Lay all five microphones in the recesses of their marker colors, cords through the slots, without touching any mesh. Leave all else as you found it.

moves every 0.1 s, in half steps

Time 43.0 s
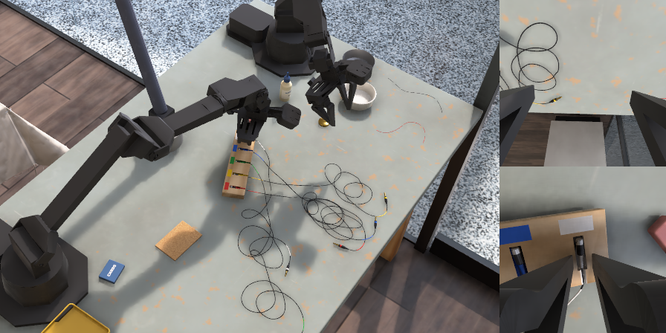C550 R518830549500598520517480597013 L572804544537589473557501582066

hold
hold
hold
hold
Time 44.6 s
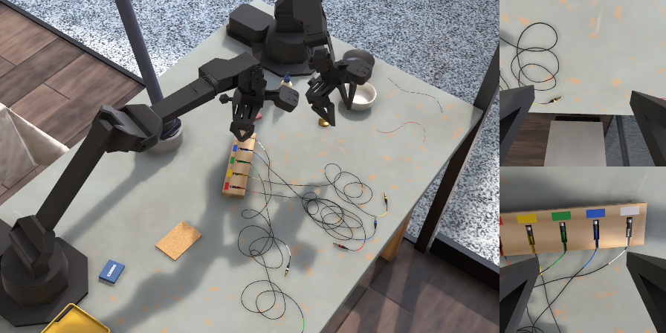C550 R515809534501600503512497599065 L572804544537589473557501582066

R500446480
hold
hold
hold
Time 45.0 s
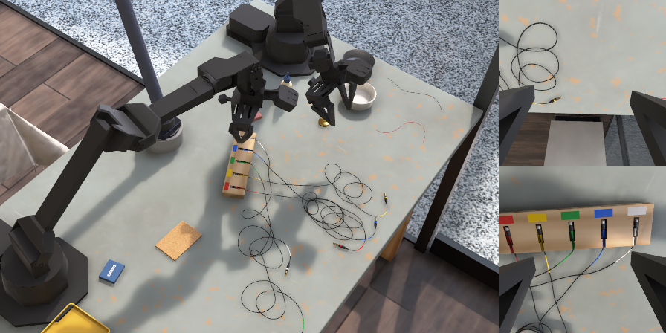C550 R514808533501600501511499599066 L572804544537589473557501582066

hold
hold
hold
hold
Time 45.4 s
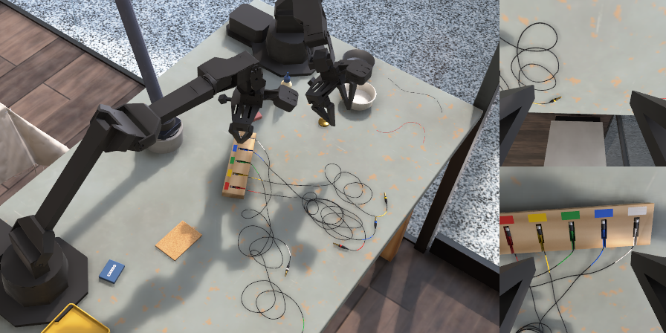C550 R514808533501600501511499599066 L572804544537589473557501582066

hold
hold
hold
hold
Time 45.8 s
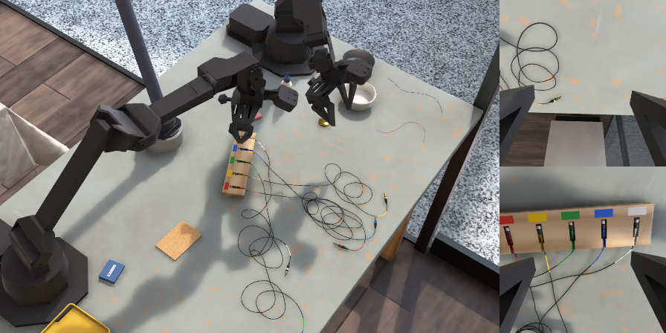C550 R514808533501600501511499599066 L572804544537589473557501582066

done
